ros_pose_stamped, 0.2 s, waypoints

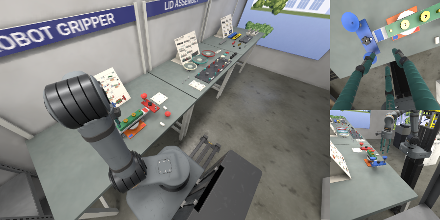R 428 62 201, 1 0 -100, 39 -92 1, 62. Base. Camera -8 113 791, 44 -47 -77, -73 -69 0
pose: {position: {x: 0.4279, y: 0.0615, z: 0.2009}, orientation: {x: 0.980, y: 0.200, z: 0.005, w: 0.002}}
gripper: {position: 0.0616}
base: {forward: 0.0000, left: 0.0000, turn_left: 0.000}

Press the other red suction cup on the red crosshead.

pose: {position: {x: 0.4101, y: -0.0795, z: 0.1909}, orientation: {x: 0.981, y: 0.192, z: -0.002, w: -0.002}}
base: {forward: 0.0000, left: 0.0005, turn_left: 0.000}
